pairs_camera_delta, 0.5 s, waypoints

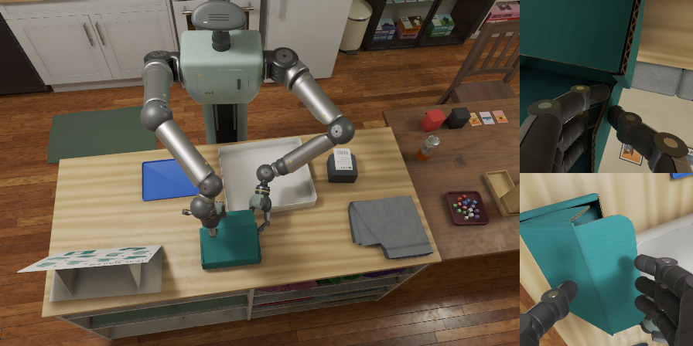R -161 176 1451, 8 30 95, 3 -95 30, 56, tips 0 -37 145, 23 35 146, 0 36 146, -23 36 147. L -17 230 1566, -17 98 -12, 97 19 12, 0, tips 0 9 145, 23 -6 146, 0 -7 147, -23 -7 146. Base. Camera 1584, 4 -49 -87

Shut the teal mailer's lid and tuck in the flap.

R: position x=+24 y=+25 z=+40 rotation rx=+0.8 ry=-3.2 rz=-5.3 grip=+1 thumb thumb_x=+0 thumb_y=+0 thumb_z=+0 index index_x=+0 index_y=+0 index_z=+0 middle middle_x=+0 middle_y=+0 middle_z=+0 ring ring_x=+0 ring_y=+0 ring_z=+0 | L: position x=+0 y=+1 z=+0 rotation rx=+0.0 ry=-0.2 rz=+0.1 thumb thumb_x=+0 thumb_y=-8 thumb_z=-3 index index_x=+0 index_y=+2 index_z=+0 middle middle_x=+0 middle_y=+9 middle_z=-4 ring ring_x=+0 ring_y=+13 ring_z=-6 | base forward=+0 left=+0 turn_left=+0.0
